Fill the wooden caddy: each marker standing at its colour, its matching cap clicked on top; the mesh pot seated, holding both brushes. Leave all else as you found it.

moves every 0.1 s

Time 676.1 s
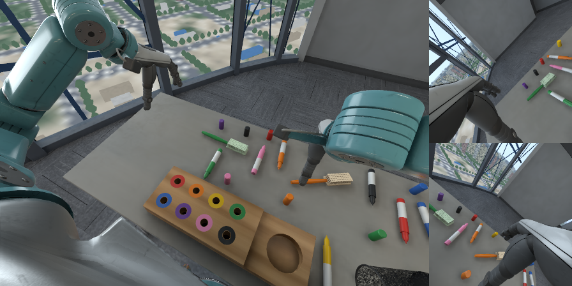C551 R551585305500600500554500584096t515488623i521606624m504606625e601539247 L465575350500600500446500416096t515512623i521394624m504394625e396567307 E532551

hold
R502493500t500506501i500494501m500494500 L500495502
R506483500t500511501i500489501m500488500 L501486505501501500500
R517482501t500511501i500488501m500488500 L504487514502503499500
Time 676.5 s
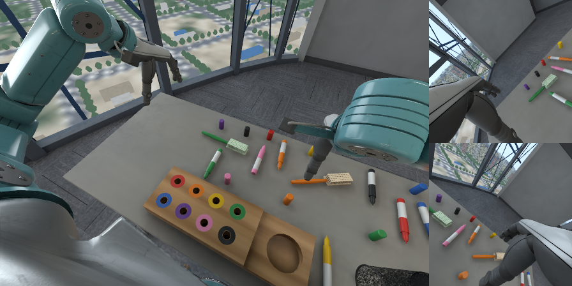C551 R552581305500600500554500584086t515496624i521596626m504597625e601538246 L466571352500600501445501417096t515512623i521394624m504394625e397565308 E532551

R531489501t500512500i500489500m500488500 L508497527503505497500
R536495502t500512500i500489500m500488500 L511507537504506496500
R530499502t500512500i500490500m500488500 L512513541505507497500
R518500501t500512500i500489500m500488500 L511514540505507497500
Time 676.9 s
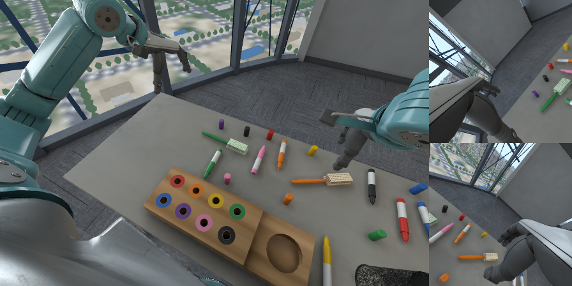C551 R565579306500600500554500584057t515511624i521583626m504582625e608536238 L470574368505600506438508422096t515512623i521394624m504394625e401566311 E532551

R508500500t500511500i500489500m500488500 L510513537504506497500
Rt500510500i500494500m500495500 L508510531504505497500
Rt500502500i500494500m500495500 L507506523503503498500
Rt500503500 L504503514502502499500
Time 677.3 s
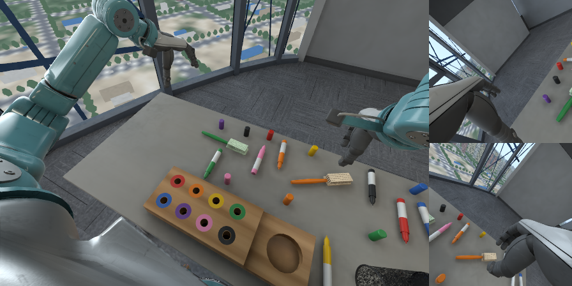C551 R567579306500600500554500584038t515520625i521573626m504573625e609536237 L474578379509599509433513427096t515512623i521394624m504394625e407568314 E532551

Ri500497499m500498499 L502501506
Rt501510498i500493498m500497499 L500500501501500499500
Rt500502500i500499500m500499500
Rt500499500i500502501
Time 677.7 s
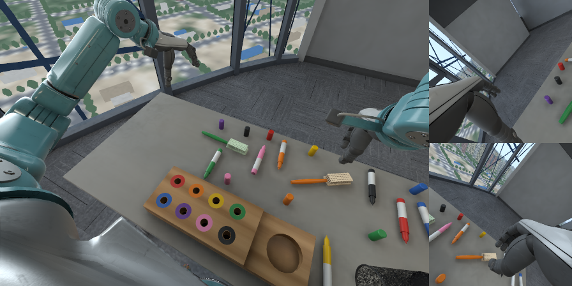C551 R567579306500600500554500584030t516525624i521569625m504571625e609536237 L474578380510599510433514427096t515512623i521394624m504394625e408569315 E532551

hold
R499501500
R498502499499500501500
R497503498498500503500
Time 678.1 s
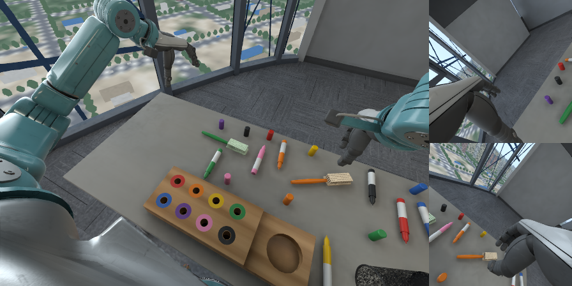C551 R566579306499600499554501584033t515523624i521571626m504571625e609536237 L474578380510599510433514427096t515512623i521394624m504394625e408569315 E532551

R495505498497499506500
R492507496496499508500
R490509495494500510500e501502499
R487510494493500512500e501502499
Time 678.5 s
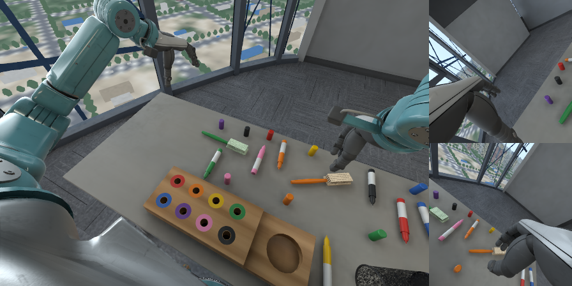C551 R562582303486599492552514584034t515523624i521571626m504571625e609538236 L474578380510599510433514427096t515512623i521394624m504394625e408569315 E532551

R485510493493500515500e502504497
R481509492492500517500e502506496
R479507491491500520500e502507496
R476505491491501522500e502508496
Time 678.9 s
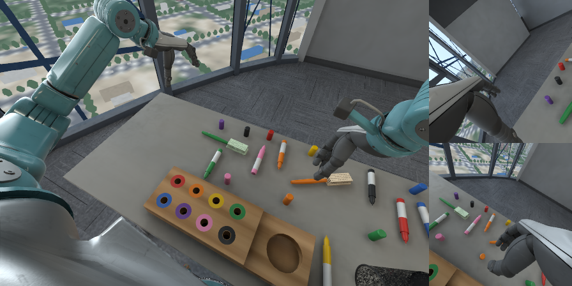C551 R552586300461590480545537581034t515523624i521571626m504571625e610540235 L474578380510599510433514427096t515512623i521394624m504394625e408569315 E532551

R475502492490502525500e503509495
R473496494490503527500e502509496
R473491495490505529500e503511494
R474485498490507531500e503510494
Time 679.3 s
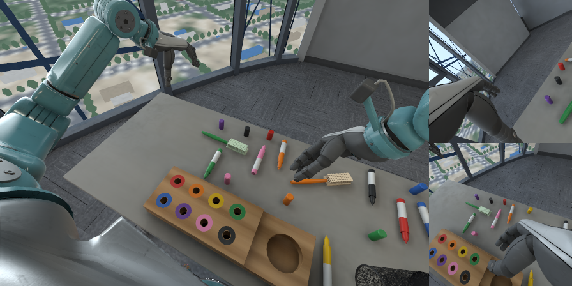C551 R540582297428563472529564571034t515523624i521571626m504571625e611544233 L474578380510599510433514427096t515512623i521394624m504394625e408569315 E532551

R477479502490509534500e503510493
R480472507491511535500e503511493
R486467512491513536500e502512493
R495463519490515538500e502512492
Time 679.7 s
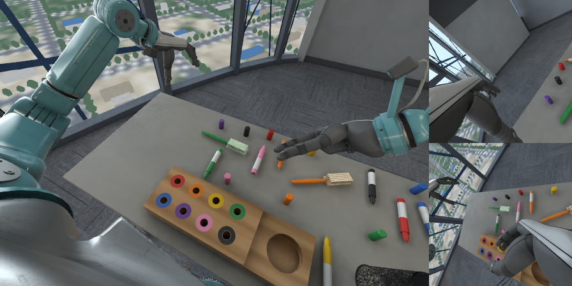C551 R531568301403515482501581558034t515523624i521571626m504571625e612548231 L474578380510599510433514427096t515512623i521394624m504394625e408569315 E532551

R505460525489518539500e502512491
R517460531489521539500e502512491
R529462536488523539500e502513491
R542466539487525539500e502513490
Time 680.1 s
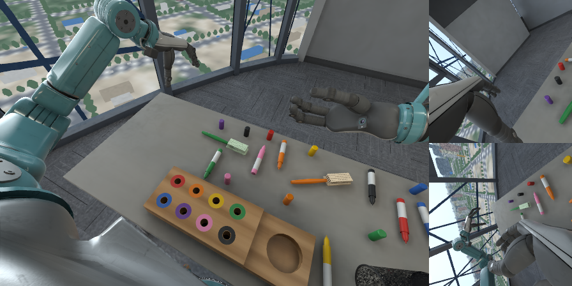C551 R540549316410459514471582549034t515523624i521571626m504571625e613553227 L474578380510599510433514427096t515512623i521394624m504394625e408569315 E532551

R554474541486527539500e502513490
R565483540485528538500e502512489
R572493536483527538500e501512489
R574503530483526537500e500512490
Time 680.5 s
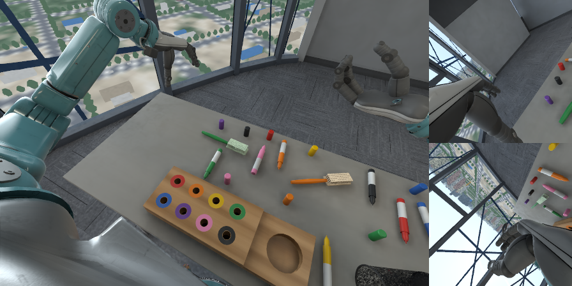C551 R570542334457429556447570548034t515523624i521571626m504571625e613558223 L474578380510599510433514427096t515512623i521394624m504394625e408569315 E532551

R572513524482524536500e500513490
R565522517482521535500e500512491
R554527512482518535500e499512492
R542529507482515534500e498511494
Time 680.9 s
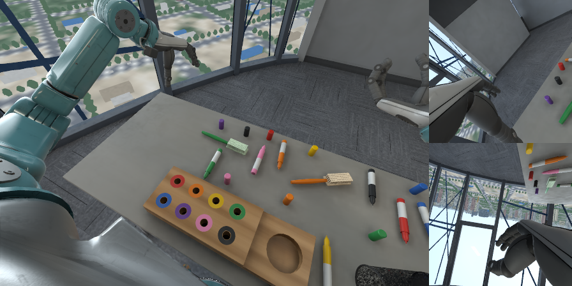C551 R599552342513439578430551550034t515523624i521571626m504571625e613563219 L474578380510599510433514427096t515512623i521394624m504394625e408569315 E532551

R531530504482512532500e498509495
R523530503481509531500e498506497
R515529503477507531500e499503500
R510524502474506529500e501498502
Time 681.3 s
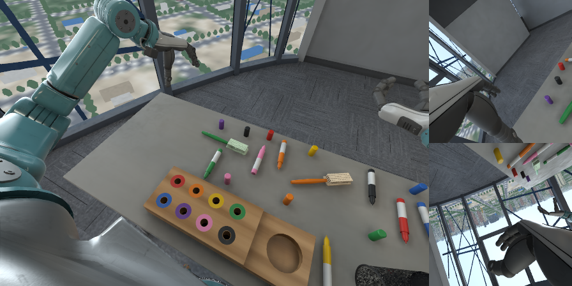C551 R609566343543478588418532548034t515523624i521571626m504571625e613565218 L474578380510599510433514427096t515512623i521394624m504394625e408569315 E532551

R505519498473504525500e502492504
R506511494474504521500e503488505
R506507490475503517500e503486505
R506505487476502514500e503485506
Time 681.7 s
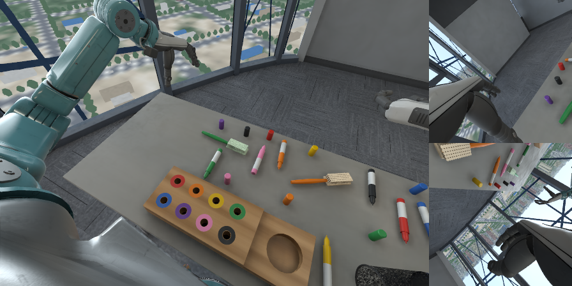C551 R612572340547525585412523542034t515523624i521571626m504571625e614561219 L474578380510599510433514427096t515512623i521394624m504394625e408569315 E532551

R506503484477503513500e503484505
R505503481477503513500e503485505
R505503479478503513500e503486504
R505504477479504513500e502487503
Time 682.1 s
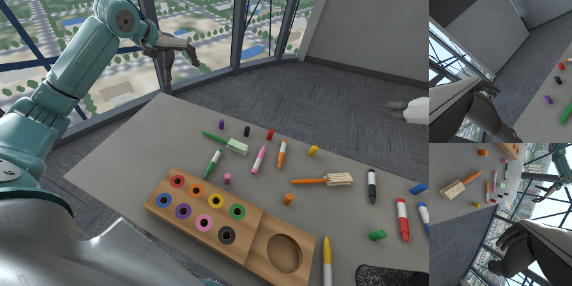C551 R613575331542559569410519539034t515523624i521571626m504571625e615555221 L474578380510599510433514427096t515512623i521394624m504394625e408569315 E532551

R504504475479504513500
R503504474480504514500
R503505475481504515500
R502504476483504515500
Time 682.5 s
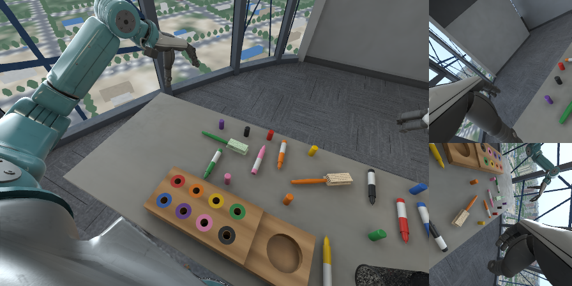C551 R614578319530583547409511540034t515523624i521571626m504571625e616551222 L474578380510599510433514427096t515512623i521394624m504394625e408569315 E532551

R501503478484504514500
R501502480486504512500
R500501483489503511500e502493500
R500500486491503509500
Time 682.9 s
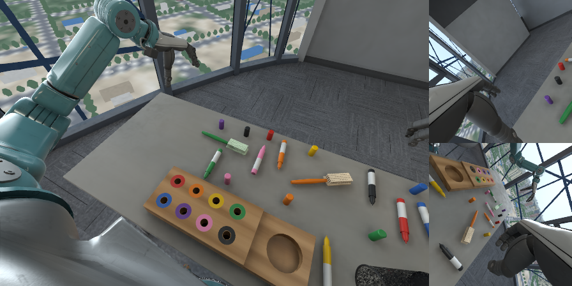C551 R614579310516594529410502543034t515523624i521571626m504571625e616548222 L474578380510599510433514427096t515512623i521394624m504394625e408569315 E532551

R500499489493502507500
R500499493495501504500
hold
R500500500499500501500
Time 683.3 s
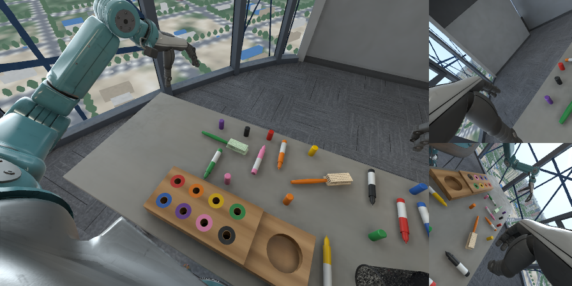C551 R614579308512597523410500544034t515523624i521571626m504571625e616547222 L474578380510599510433514427096t515512623i521394624m504394625e408569315 E532551

R500500500
hold
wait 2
R500503500
R500522500
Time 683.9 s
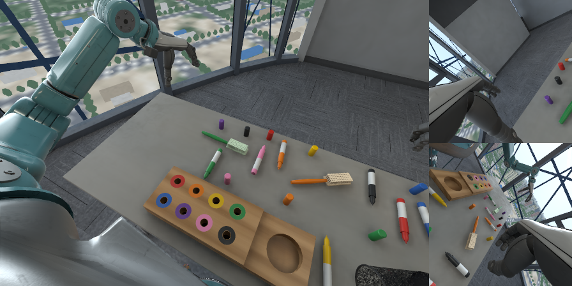C551 R614579308511597523410500544034t515523624i521571626m504571625e616547222 L474578380510599510433514427096t515512623i521394624m504394625e408569315 E532551

R500543500
R501556500
R501557500e496522497
R500555500
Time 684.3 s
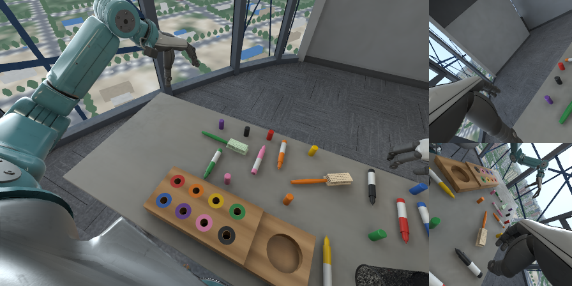C551 R614600308511597523410500544034t515523624i521571626m504571625e615556221 L474578380510599510433514427096t515512623i521394624m504394625e408569315 E532551

R500551500
R499541500
R500529500
R500515500
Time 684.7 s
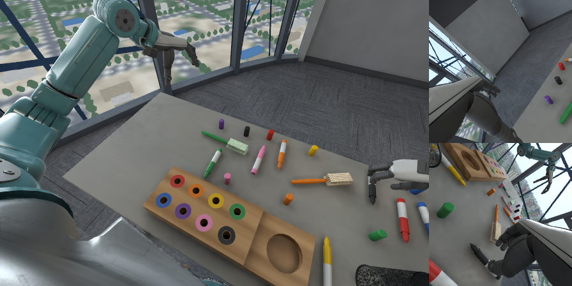C551 R614618307511597523410500544034t515523624i521571626m504571625e612564222 L474578380510599510433514427096t515512623i521394624m504394625e408569315 E532551

hold
hold
hold
R501507500
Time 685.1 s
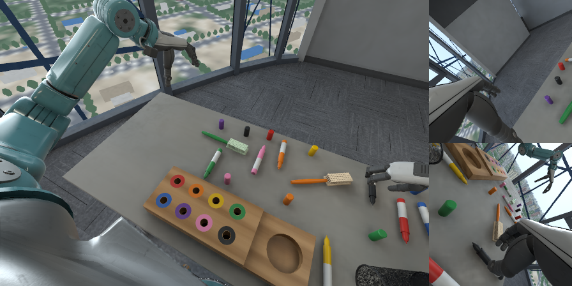C551 R614619308511597523410500544034t515523624i521571626m504571625e611564222 L474578380510599510433514427096t515512623i521394624m504394625e408569315 E532551

R501516500
R501520500
R500519500t500502500i500496500m500498500
R500514501t500508500i500491500m500492500
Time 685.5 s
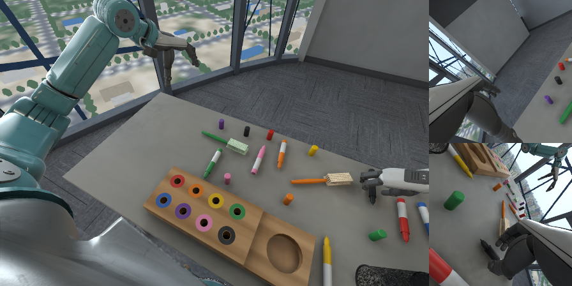C551 R614627308511597523410500544031t515524624i521569626m504570625e609567223 L474578380510599510433514427096t515512623i521394624m504394625e408569315 E532551

R500509500t500511500i500488500m500488500
R500504500t500510500i500494500m500493500
R500502500t500503500i500495499m500495500
R500502500m500499500
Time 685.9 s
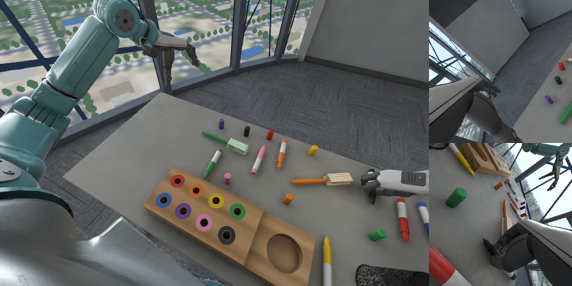C551 R614628308511597523410500544014t515532625i521561626m504560626e609568224 L474578380510599510433514427096t515512623i521394624m504394625e408569315 E532551

Rt500504498i500494498m500498499
Rt501509497i500492498m500498499
Rt501511497m500497499
R501500499t501511497i499492498m500497499
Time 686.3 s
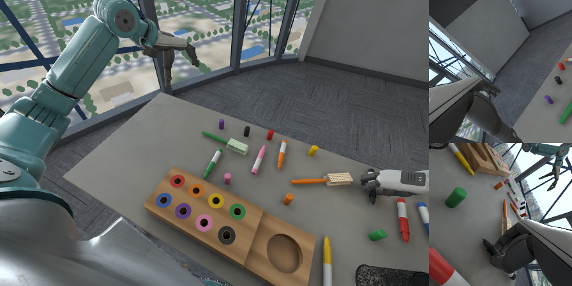C551 R614628308511597523410500544012t515532624i521559626m504560625e608568224 L474578380510599510433514427096t515512623i521394624m504394625e408569315 E532551

R501490499499500500500
R501476500498500501500i499491497m500496499
R500461502494501504500e505477509
R499454501489502508500t501507498i500494498m500498499
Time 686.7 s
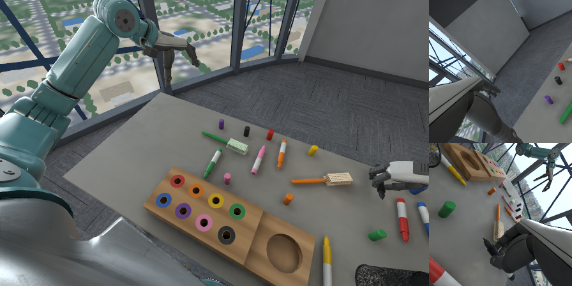C551 R614617308507598517411499545012t515532624i521559626m504559625e610564225 L474578380510599510433514427096t515512623i521394624m504394625e408569315 E532551

R491456499486503510500
R479466496484503510500t501508498
R466478493484502510500
R455488490484502511500
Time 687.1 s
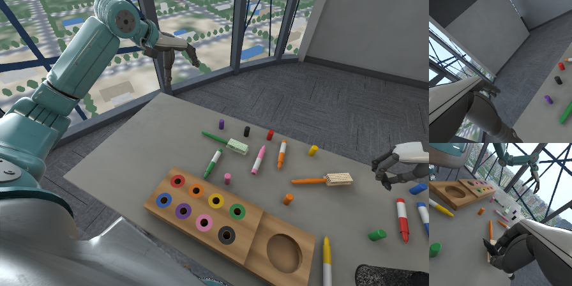C551 R603604305493600495413496549012t515532624i521559626m504559625e609557231 L474578380510599510433514427096t515512623i521394624m504394625e408569315 E532551

R451495488484503511500
R450496488485503511500t501510497i499493497
R449496487485503511500t501511497i499492497e498507499
R449496487485503511500m500498499
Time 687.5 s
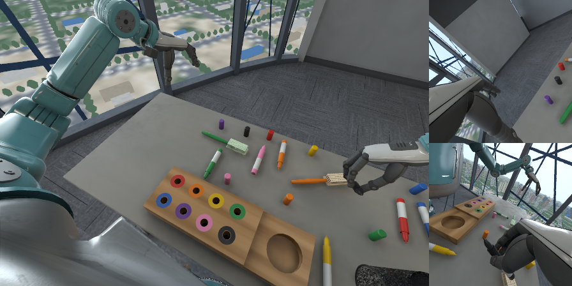C551 R580602299477594473416495554012t515532624i521559625m504559625e608560231 L474578380510599510433514427096t515512623i521394624m504394625e408569315 E532551

R449496487485503511500
R449497487485503511500
R449497487484503511500
R450497487484503511500
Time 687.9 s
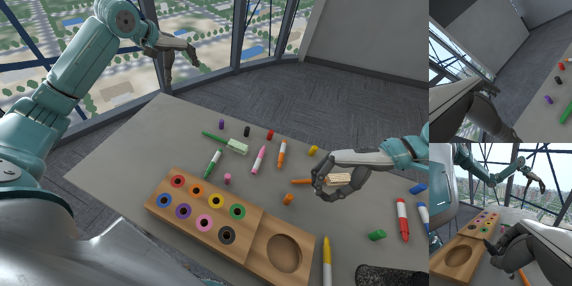C551 R558600292462580455419495559012t515532624i521559625m504559625e606565232 L474578380510599510433514427096t515512623i521394624m504394625e408569315 E532551

R450497487485503511500e492512503
R449498487485503510500
R449497487485503510500
R449498487485503511500
